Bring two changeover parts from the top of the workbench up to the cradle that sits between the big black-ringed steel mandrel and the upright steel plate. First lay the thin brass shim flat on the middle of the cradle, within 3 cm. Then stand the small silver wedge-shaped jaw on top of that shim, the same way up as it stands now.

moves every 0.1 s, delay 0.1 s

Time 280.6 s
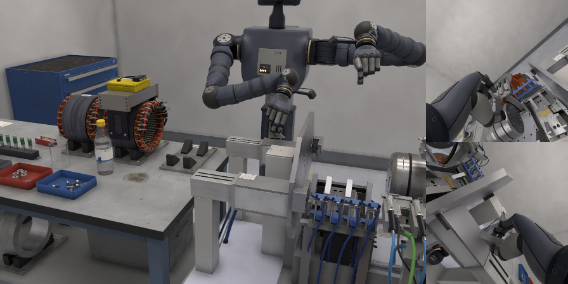C521 R552615582464592484491479403013t515531624i524559625m506560625r490543555l478542551e499599641 L611566549498592460534538586013t518473606i517433608m506457574r490460566l478460559e688555628

R500504501e496497499
R499504501e495496499
R499504501e495495498
R500505501e495495498
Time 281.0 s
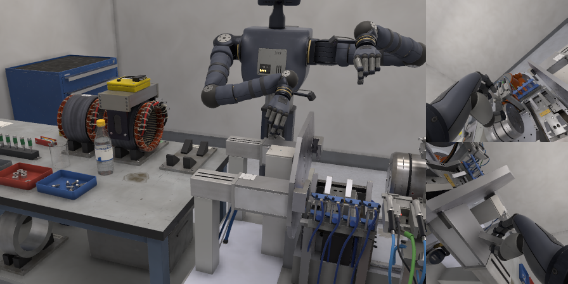C521 R552617582464592484491479403013t515531624i524559625m506560625r490543555l478542551e498598641 L611566549498592460534538586013t518473606i517433608m506457574r490460566l478460559e688555628

R500505501e496496499
R500505500e496495499
R500505500e496494498
R500505501e496495498
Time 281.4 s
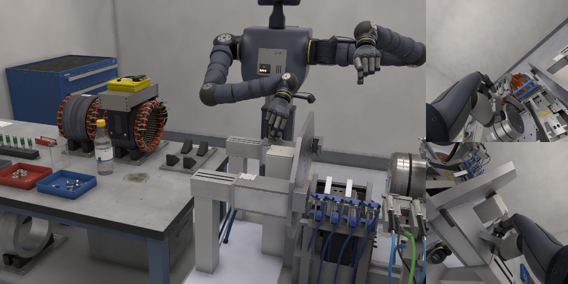C521 R552620582464592484491479403013t515531624i524559625m506560625r490543555l478542551e496596640 L611566549498592460534538586013t518473606i517433608m506457574r490460566l478460559e688555628

R500505501e496495498
R500506500e497496499
R500499500e501502501
hold
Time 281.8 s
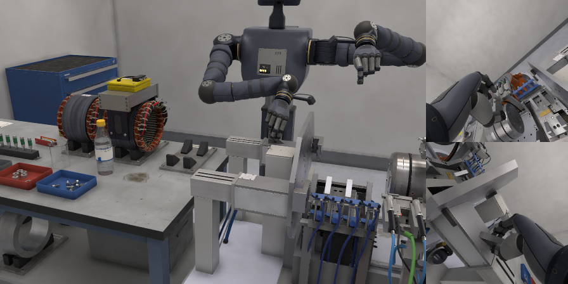C521 R552621582464592483491479403013t514531624i524559625m506560625r490543555l478542551e495594639 L611566550497592460534539586013t518473606i517433608m506457574r490460566l478460559e688555628

hold
Rt503517494m500492496 L500500500
hold
hold
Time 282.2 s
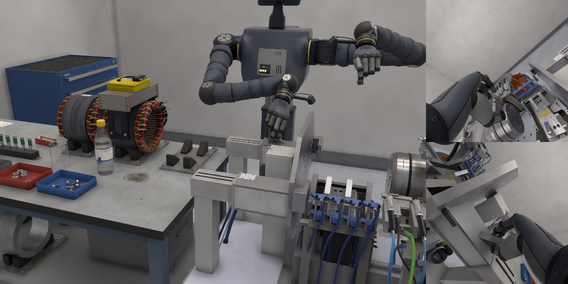C521 R552621582464592484491479403013t515531624i524559625m506560625r490543555l478542551e496595639 L611566549498592460534538586013t518473606i517433608m506457574r490460566l478460559e688555628

R499500500t501511497i499495498m500495498
Rt500503500i500499500m500499500
Rt500499500i500501500m500501500
Rt500498500i500502500m499502500
